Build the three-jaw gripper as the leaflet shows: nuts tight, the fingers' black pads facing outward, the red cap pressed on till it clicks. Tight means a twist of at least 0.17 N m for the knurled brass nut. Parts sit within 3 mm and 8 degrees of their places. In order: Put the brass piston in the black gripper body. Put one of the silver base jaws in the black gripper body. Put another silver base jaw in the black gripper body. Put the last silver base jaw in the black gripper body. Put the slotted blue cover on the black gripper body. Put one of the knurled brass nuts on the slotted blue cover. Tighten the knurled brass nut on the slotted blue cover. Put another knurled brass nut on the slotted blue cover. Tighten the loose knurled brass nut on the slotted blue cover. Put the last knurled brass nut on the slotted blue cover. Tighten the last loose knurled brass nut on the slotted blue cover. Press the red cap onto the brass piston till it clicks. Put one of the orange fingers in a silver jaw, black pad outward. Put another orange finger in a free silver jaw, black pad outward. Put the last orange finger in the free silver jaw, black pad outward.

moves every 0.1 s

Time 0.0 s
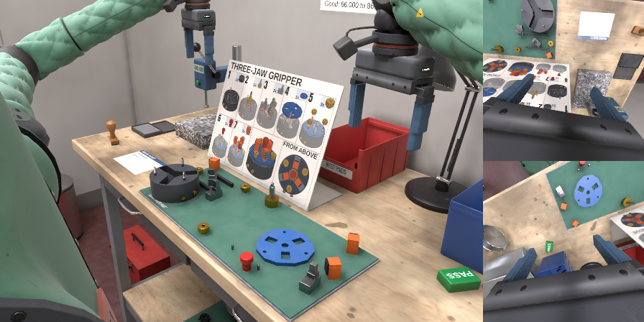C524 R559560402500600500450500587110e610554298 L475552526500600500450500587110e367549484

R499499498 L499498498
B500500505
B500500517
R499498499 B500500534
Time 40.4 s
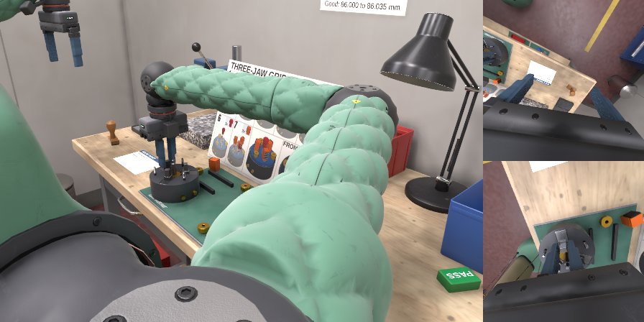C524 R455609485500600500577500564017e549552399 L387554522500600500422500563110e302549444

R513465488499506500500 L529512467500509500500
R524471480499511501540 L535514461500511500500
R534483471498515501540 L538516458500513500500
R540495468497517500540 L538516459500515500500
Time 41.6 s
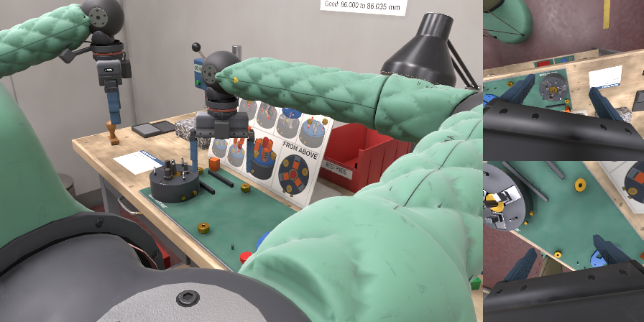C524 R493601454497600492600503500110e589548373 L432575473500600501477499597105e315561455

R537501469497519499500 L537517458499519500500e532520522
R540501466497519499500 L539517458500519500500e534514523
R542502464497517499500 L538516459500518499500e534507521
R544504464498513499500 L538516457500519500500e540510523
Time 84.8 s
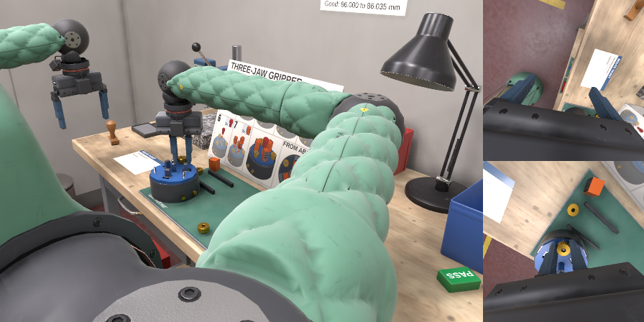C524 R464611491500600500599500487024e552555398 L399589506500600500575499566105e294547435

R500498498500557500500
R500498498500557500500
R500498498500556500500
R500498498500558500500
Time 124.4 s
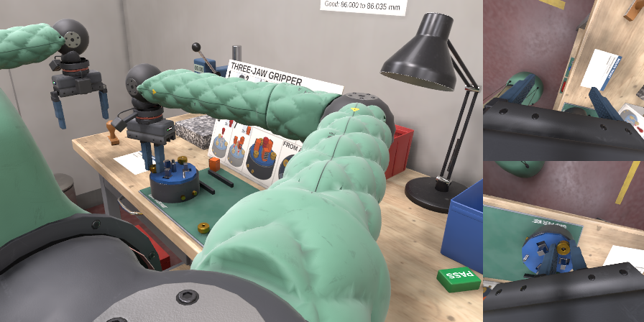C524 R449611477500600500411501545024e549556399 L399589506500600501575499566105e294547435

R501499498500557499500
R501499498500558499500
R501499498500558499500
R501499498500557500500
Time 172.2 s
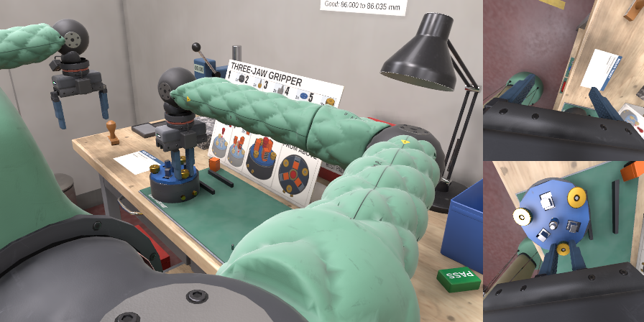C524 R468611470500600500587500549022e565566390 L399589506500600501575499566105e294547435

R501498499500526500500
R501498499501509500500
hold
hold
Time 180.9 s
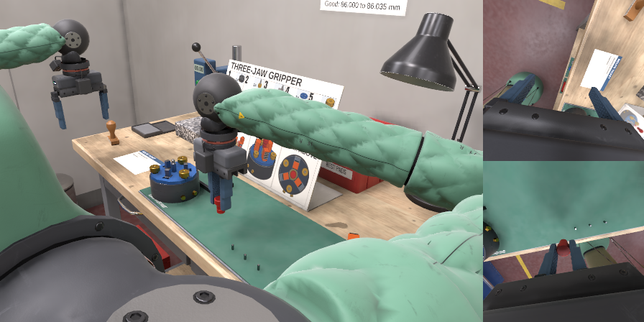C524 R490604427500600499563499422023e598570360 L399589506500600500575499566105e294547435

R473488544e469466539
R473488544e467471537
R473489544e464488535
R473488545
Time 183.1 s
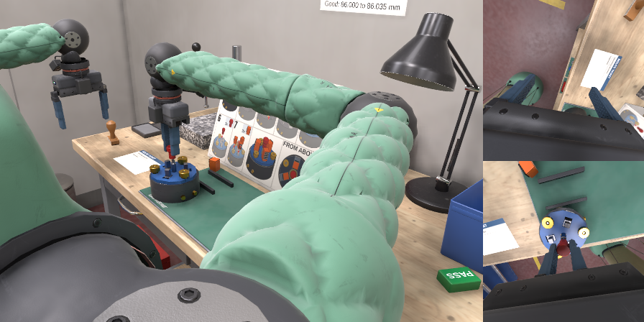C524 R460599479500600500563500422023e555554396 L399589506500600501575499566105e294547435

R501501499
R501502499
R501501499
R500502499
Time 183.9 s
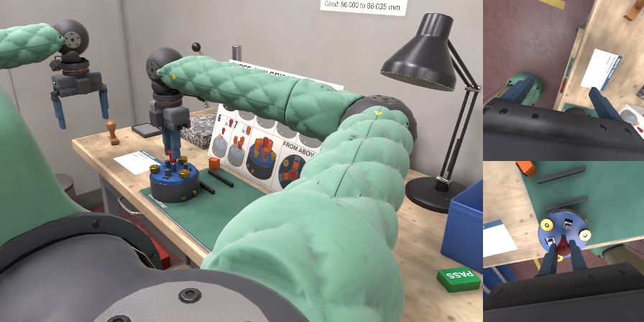C524 R460602479500600500563500422023e556556396 L399589506500600501575499566105e294547435

R500502498
R500502498
R500503498
R500504499
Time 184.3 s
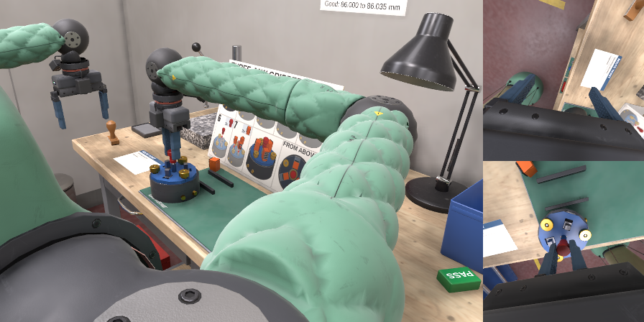C524 R460602479500600500563500422023e556556396 L399589506500600501575499566105e294547435

R500505499
hold
R501505499
hold
R500504499500500499500
R500501499
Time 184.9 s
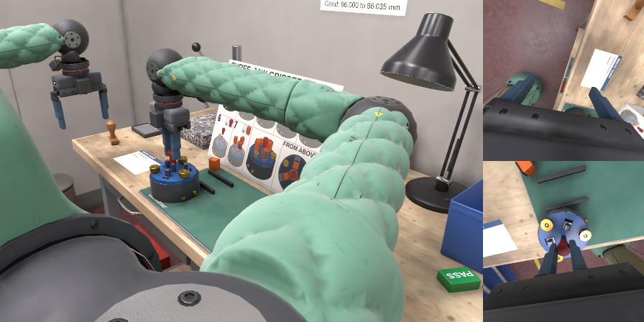C524 R460602479500600500563500422023e555556396 L399589506500600501575499566105e294547435

R500500498
R501499498
hold
hold
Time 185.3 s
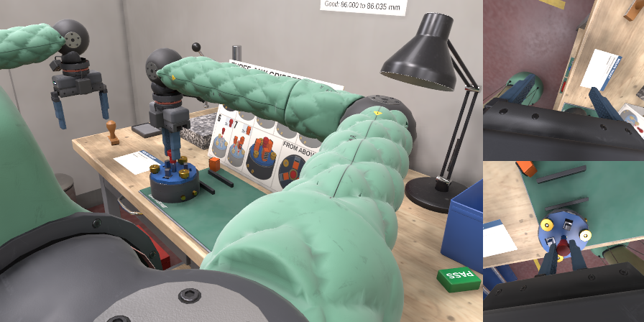C524 R460602479500600500563500422023e555556396 L399589506500600500575499566105e294547435

hold
R500499498500500500514
R500499499500500500511
hold
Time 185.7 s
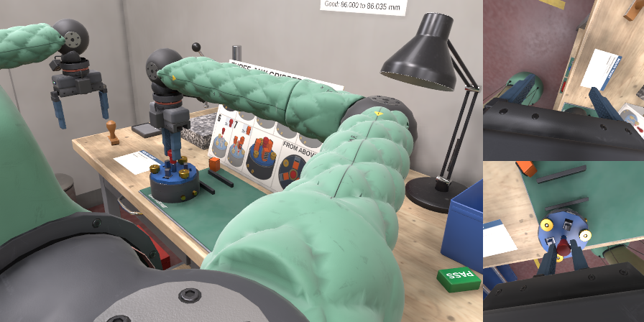C524 R460603479500600500563500422037e556556396 L399589506500600501575499566105e294547435

hold
R500496498
R500487498
R503478495500498500500
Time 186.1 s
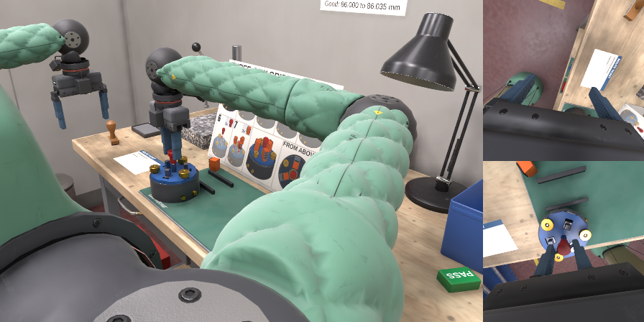C524 R460601479500600500563500422034e556555396 L399589506500600500575499566105e294547435

R514476485500491500500
R527481474500483500500
R537492466500477500500
R540502462500472500500
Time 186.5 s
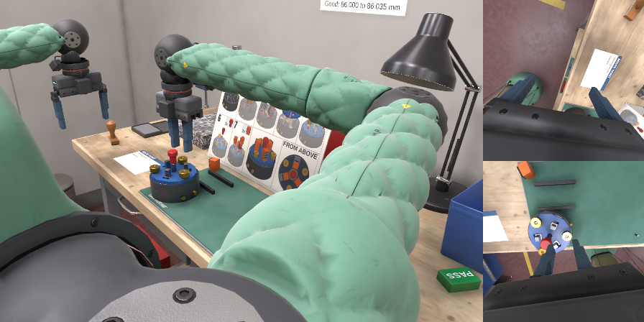C524 R469594471500600500577500437034e567552390 L399589506500600501575499566105e294547435

R541507460500469500500
R540508461499467500500
R539508461499466500500e535513471
R538508462499464500500
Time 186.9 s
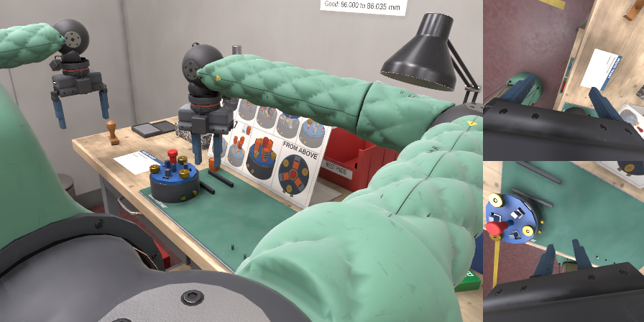C524 R485598455500600500598500478034e584555377 L399589506500600501575499566105e294547435

R540508460500462500500
R541509460500462500500
R541508461499462500500
R540508462499462500500
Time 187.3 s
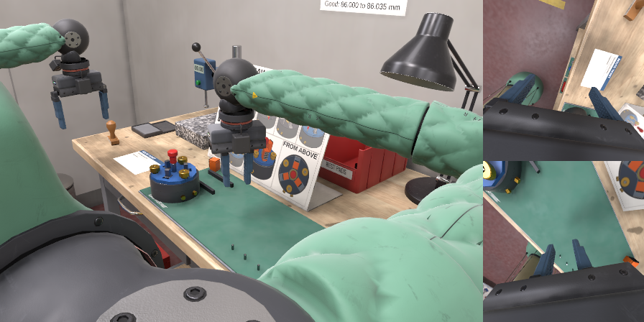C524 R502602439500600501595500532034e600558360 L399589506500600501575499566105e294546435

R539508462500462500500
R540508461500462500500
R539507461499463500500
R539508461499464500500
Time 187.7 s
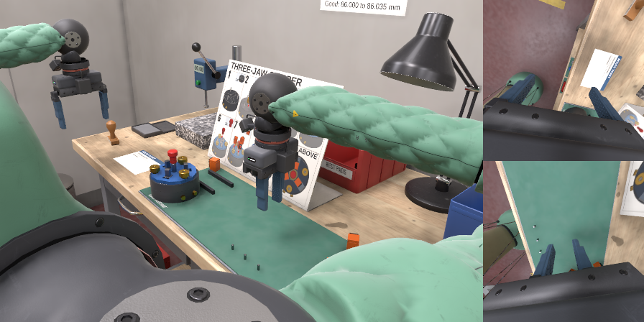C524 R516605425500600501569500572034e613559340 L399589506500600501575499566105e294546435

R539508462500466500500
R540508462500468500500
R538508464499472500500
R536509465499475500500
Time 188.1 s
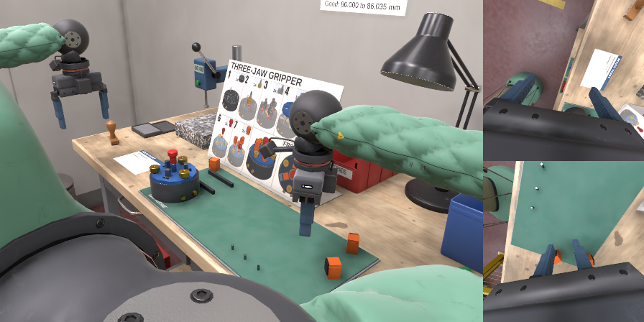C524 R535609408499600500523500597034e623561317 L399589506500600501575499566105e294546435

R529510471500480500500
R522510478500485499500
R513509487500491499500
R506507493500495500500
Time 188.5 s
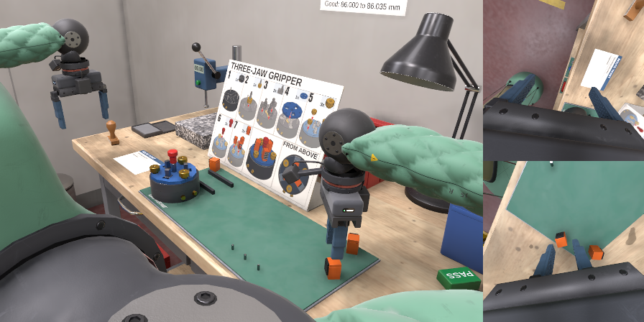C524 R544614399500600500500500600034e627562303 L399589506500600501575499566105e294546435

R502504497
R502501498500499500500
R501500498
Re500499503
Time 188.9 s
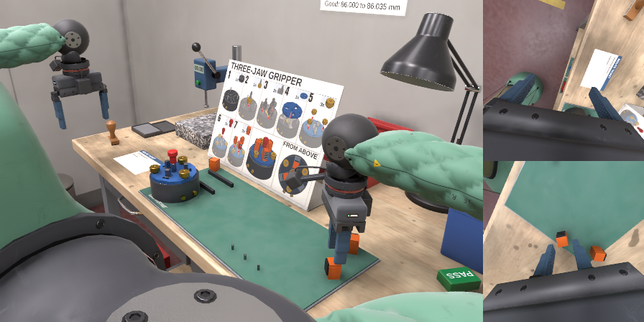C524 R545615398500600500498500600034e627563302 L399589506500600500575499566105e294546435

hold
hold
hold
hold
hold
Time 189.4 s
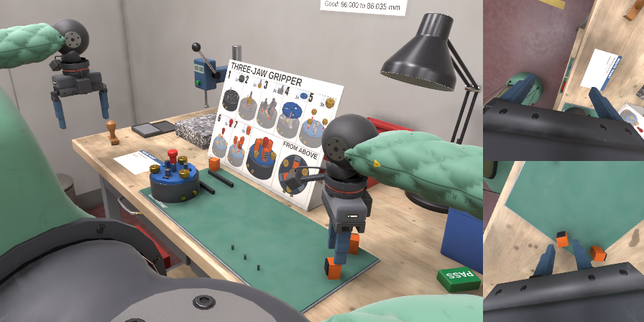C524 R545615398500600500498500600034e627562302 L399589506500600501575499566105e294547435

hold
R499504498
R498510498
R498514498500499500500
R499513498
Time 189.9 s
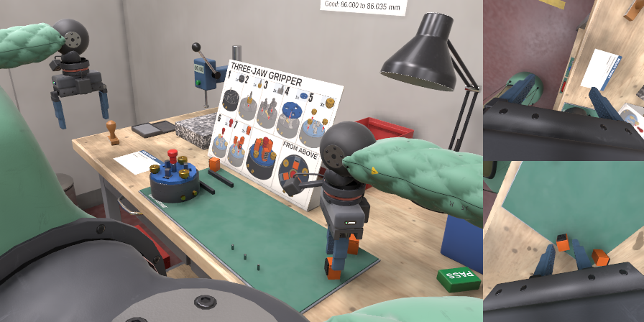C524 R544619398500600500498500600034e627564302 L399589506500600501575499566105e294547435

R500511498
R500507498
R500503499
hold
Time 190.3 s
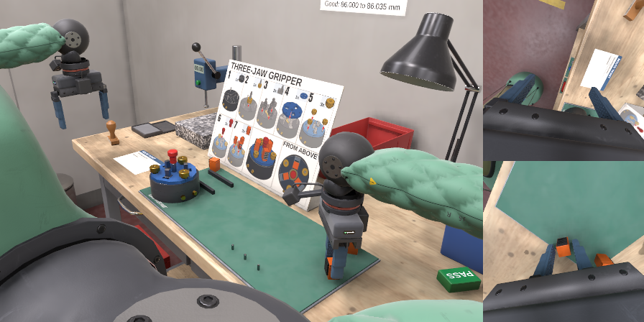C524 R544623398500600500497500600034e627566302 L399589506500600501575499566105e294547435

hold
R500499499500500500465
hold
hold
hold
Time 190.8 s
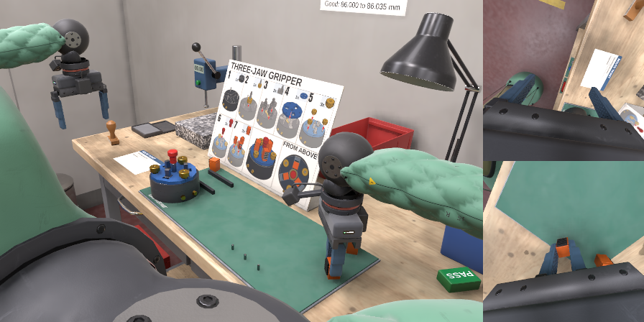C524 R544623398500600500497500600021e627566302 L399589506500600500575499566105e294547435

hold
hold
R500497498
R500487498
R498476501500499500500
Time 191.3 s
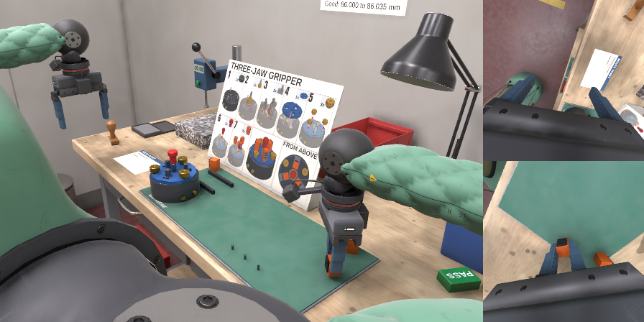C524 R544620398500600500497500600021e627566302 L399589506500600500575499566105e294547435

R486471511500495500500
R472472522500490500500e489487545
R461477531500487499500e483487560
R458481535500486500500
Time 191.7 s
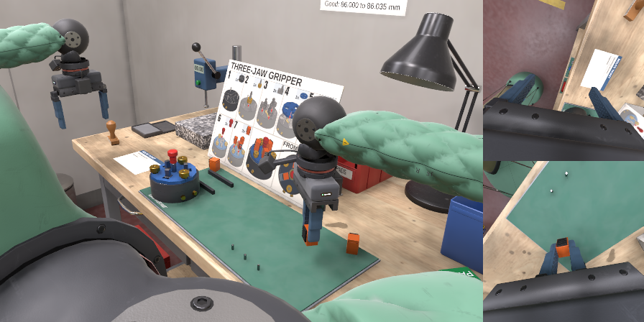C524 R532610408501600500483501599021e623560317 L399589506500600500575499566105e294547435

R457485535500484500500
R457485535501483500500
R456486534501482500500
R457486534500482501500
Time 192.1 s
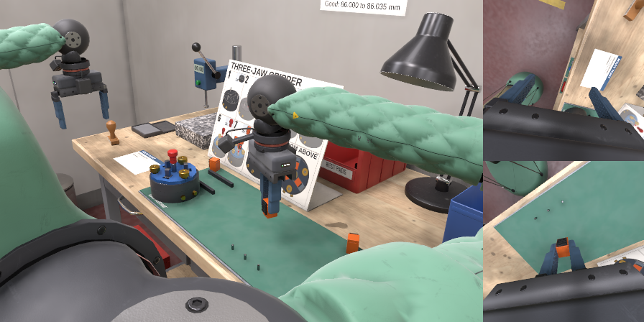C524 R514604423501600499459501591021e613557341 L399589506500600501575499566105e294547435

R457486534500481501500
R457487535501481500500
R458487535501481500500
R458486534501481500500
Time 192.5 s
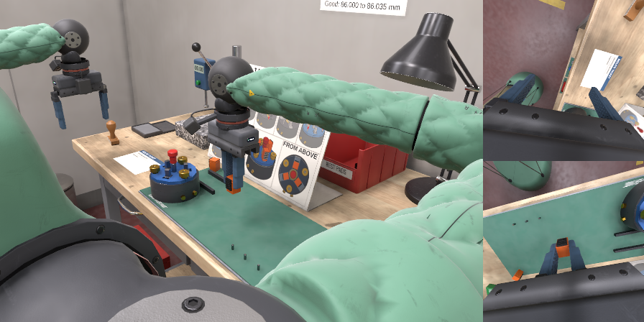C524 R496599439500600499436501576021e599555362 L399589506500600500575499566105e294547435

R458486534501481500500
R457485534501481500500
R456486535500482500500
R456486535500483500500
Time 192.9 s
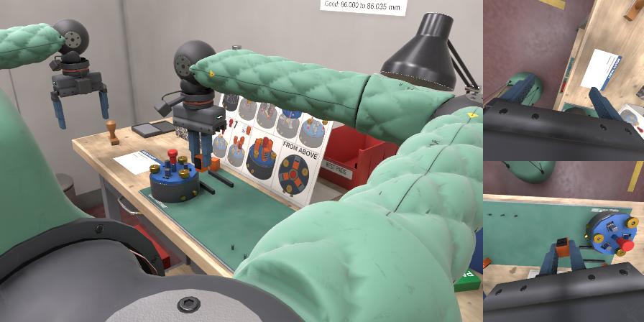C524 R478594454501600499418501557021e582551379 L399589506500600501575499566105e294547435

R457486535501484501500
R457487535501485501500
R459495533501487500500
R464505529501489500500
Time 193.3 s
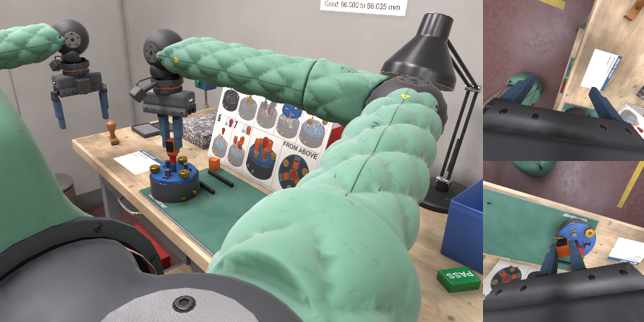C524 R461591469501600499408501539021e563547392 L399589506500600501575499566105e294547435

R479518517501493500500
R493526505
R502524499
R503516498
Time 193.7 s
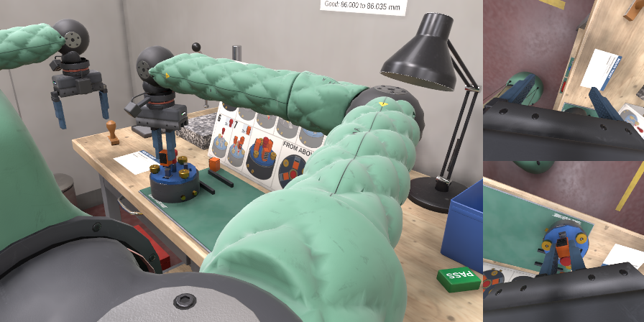C524 R457601472501600500406501535021e557552395 L399589506500600501575499566105e294548435

R501507498
hold
hold
hold
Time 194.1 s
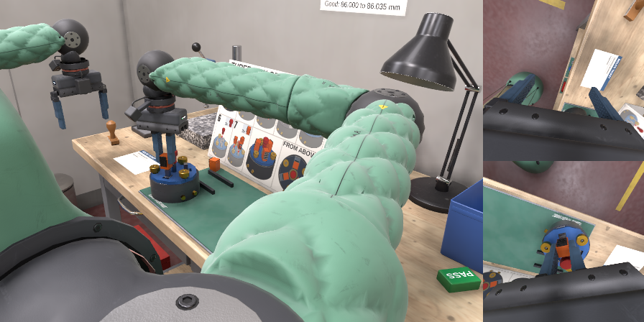C524 R457602472501600500406501535021e557553395 L399589506500600501575499566105e294547435

hold
hold
hold
R501498498
hold
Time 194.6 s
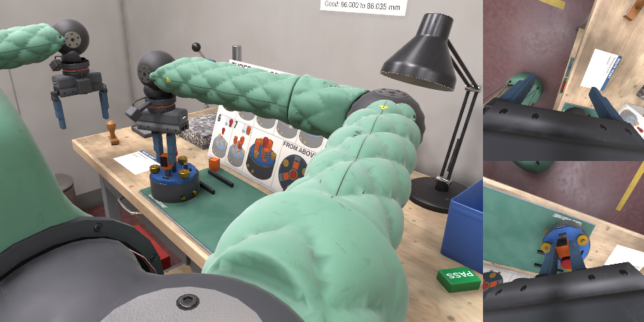C524 R458602472501600500406501535021e558553395 L399589506500600501575499566105e294547435

R501498499
hold
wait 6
R499498498
hold
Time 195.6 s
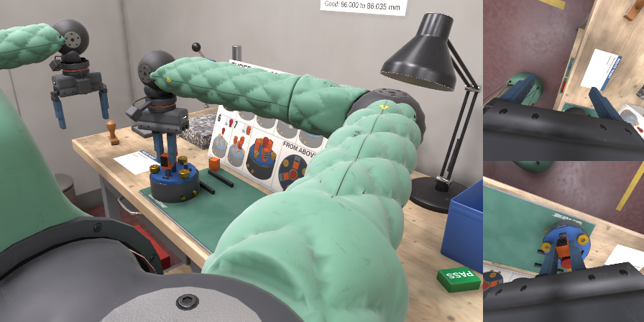C524 R458602472501600500406501535021e558553395 L399589506500600501575499566105e294547435

hold
hold
R500499499
R500501499501500501500
R500502499
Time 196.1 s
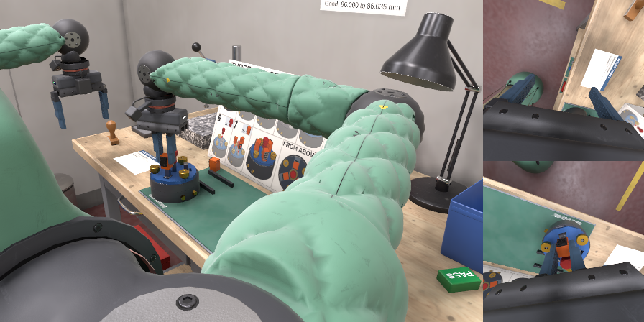C524 R457603472500600500406500535021e558553395 L399589506500600501575499566105e294547435

R501502499
R500502499
R500503498
R500503498
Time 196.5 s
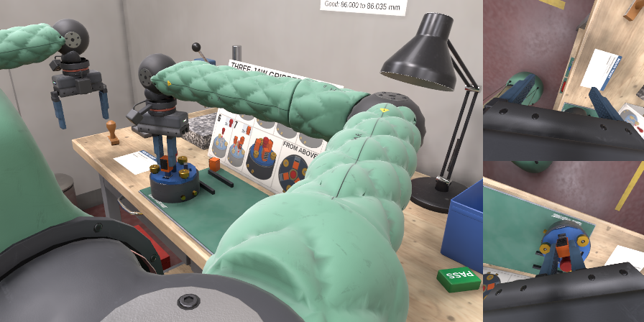C524 R457604472500600500406500535021e558554395 L399589506500600501575499566105e294547435

R500504498
R500504499
R500504499
R500503499
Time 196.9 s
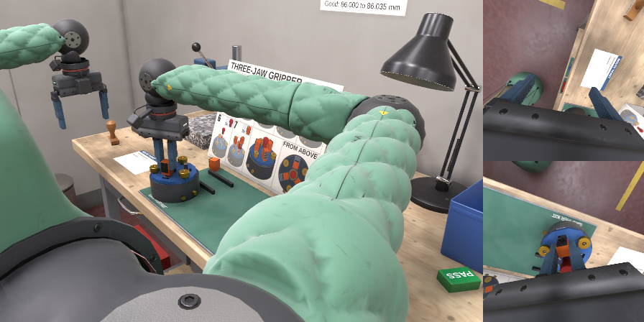C524 R457607472500600500406500535021e558555395 L399589506500600501575499566105e294547435

R500502498
R500501498
hold
R500499499
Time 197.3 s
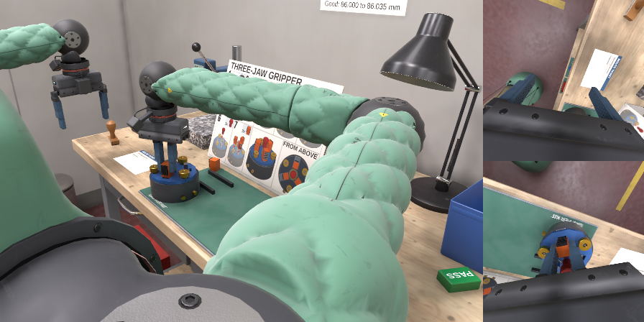C524 R457608472500600500406500535021e558556395 L399589506500600501575499566105e294547435

R500499499
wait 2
R500499499500500500515
R500499499500500500509
hold
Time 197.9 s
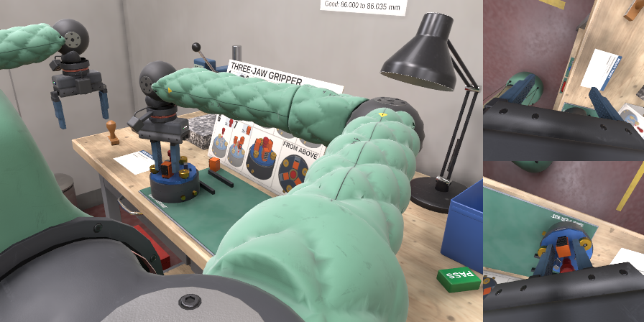C524 R457608472500600500406500535034e558556395 L399589506500600501575499566105e294547435

hold
hold
R500498498
R500492498
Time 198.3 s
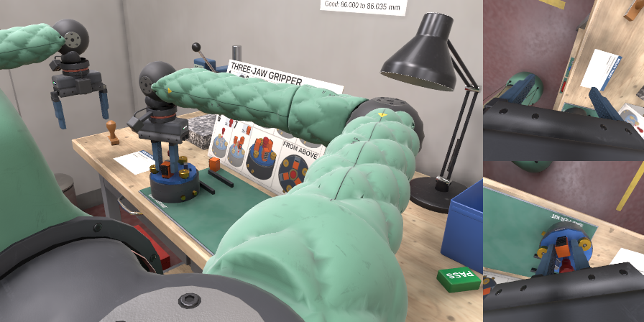C524 R457608472500600500406500535030e558556395 L399589506500600500575499566105e294548435

R501482498
R504470496
R510462493
R521468487500499500506
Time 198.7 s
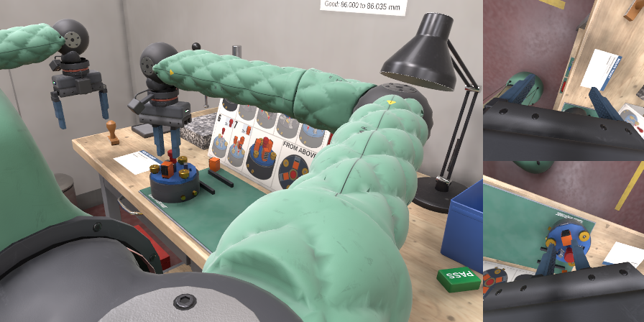C524 R460596471500600500406500535030e560551394 L399589506500600501575499566105e294547435

R536483479
R547499473
R551506471
R550508472500499500500
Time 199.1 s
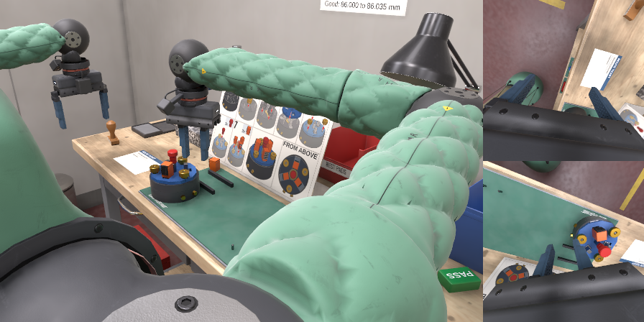C524 R479596460500600501406499534036e576550384 L399589506500600501575499566105e294548435

R549509472
R548509472
R548508472499499500500
R548508472
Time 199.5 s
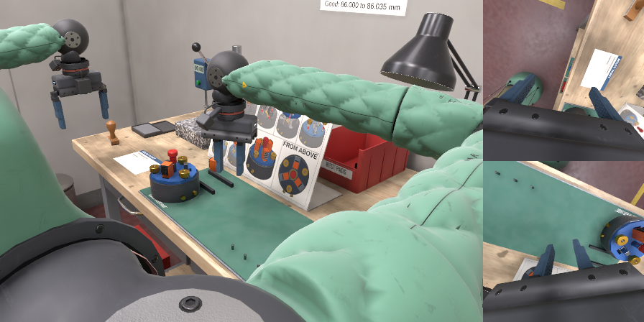C524 R499600449500600501405499532036e593553369 L399589506500600501575499566105e294547435

R550509471
R550509472500499499500
R550508472
R549507472500499500500
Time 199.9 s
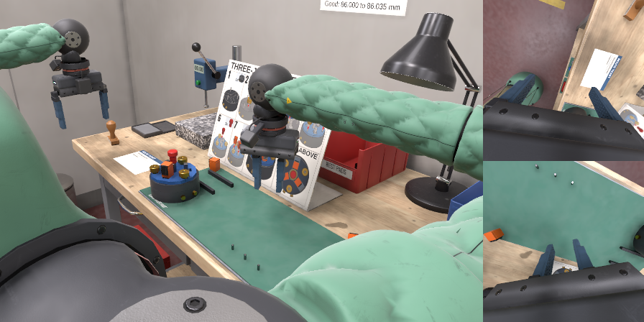C524 R519604438500600501405500531036e607555351 L399589506500600501575499566105e294547435

R549508472
R548508472499499500500
R550509472
R548508473
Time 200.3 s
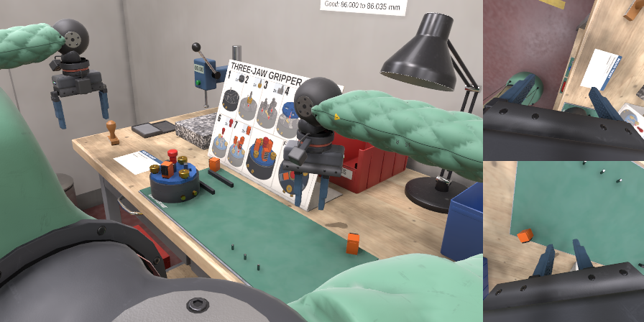C524 R540608426500600500405500530036e618558331 L399589506500600501575499566105e294547435

R546509474
R540509477500499500500
R533509480
R523509486
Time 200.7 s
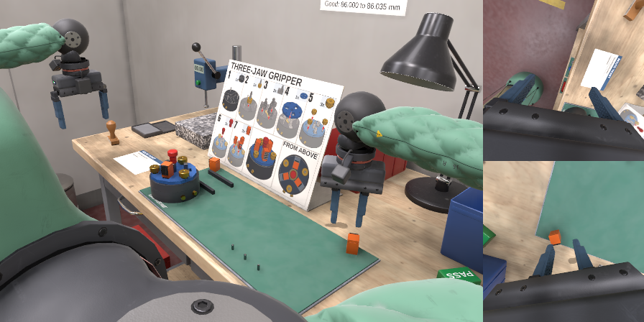C524 R555612418500600500404500529036e624560313 L399589506500600501575499566105e294547435

R515508491500500499500e502502491
R507506495e501500497
R503502497
R501501498
